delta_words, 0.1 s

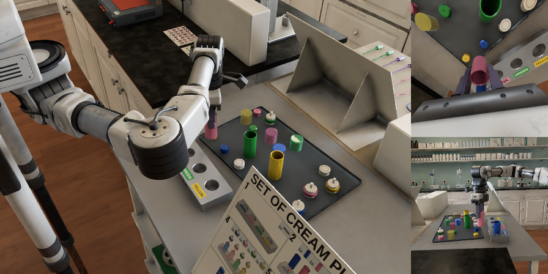R -4 682 824, 0 100 0, 7 0 -100, 35. Base. Camera 1654, -2 67 74, 100 3 0

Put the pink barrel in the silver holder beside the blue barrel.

R left 41 near 31 tipleft 1 close 10 B500500500
